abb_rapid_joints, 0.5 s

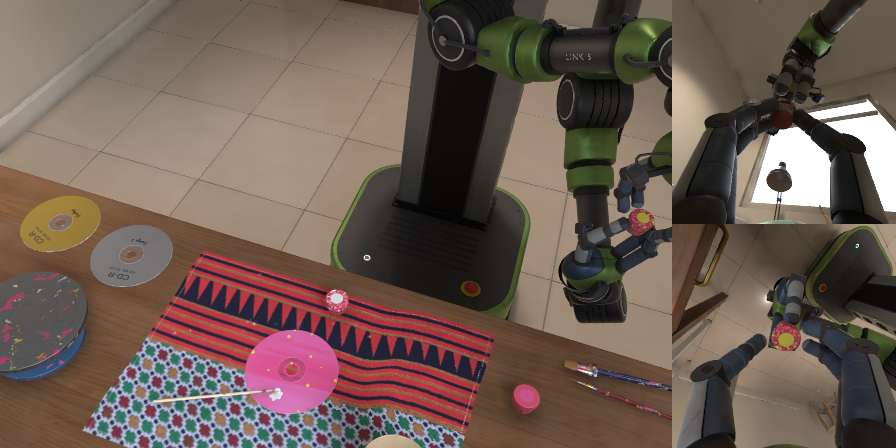R joints -57 47 71 -6 -87 -167, 441 329 118, -14 -9 -99, -72 -67 16, 39, tips 0 -28 145, 12 28 147, -12 28 146. L joints 22 4 53 145 -109 -105, 436 320 92, 9 18 98, 42 -90 12, 15, tips 0 17 145, 12 -14 146, -12 -17 146. Torso joints 465. Camera 1110 140 702, -64 -24 -73, -36 93 1
T_ROB_R: MoveAbsJ [-56.8,46.8,70.6,-5.5,-86.9,-166.6], vmax, fine, tool0;
T_ROB_R: g_MoveTo 38.7;
T_ROB_R: Set_thumb [0.0,-28.1,145.1];
T_ROB_R: Set_index [11.5,27.7,146.9];
T_ROB_R: Set_middle [-11.5,27.7,146.3];
T_ROB_L: MoveAbsJ [22.0,3.8,52.9,145.1,-109.4,-105.1], vmax, fine, tool0;
T_ROB_L: g_MoveTo 14.9;
T_ROB_L: Set_thumb [0.0,16.7,144.9];
T_ROB_L: Set_index [11.5,-13.6,145.9];
T_ROB_L: Set_middle [-11.5,-16.9,145.9];
Set_torso [464.5];

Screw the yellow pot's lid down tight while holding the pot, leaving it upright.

T_ROB_R: MoveAbsJ [-56.9,48.0,68.5,-5.7,-87.6,-166.7], vmax, fine, tool0;
T_ROB_R: g_MoveTo 28.9;
T_ROB_R: Set_thumb [0.0,-22.5,145.1];
T_ROB_R: Set_index [11.5,23.7,146.5];
T_ROB_R: Set_middle [-11.5,22.3,146.3];
T_ROB_L: g_MoveTo 0.1;
T_ROB_L: Set_thumb [0.0,-1.6,137.4];
T_ROB_L: Set_index [11.5,0.0,140.3];
T_ROB_L: Set_middle [-11.5,-1.1,139.3];
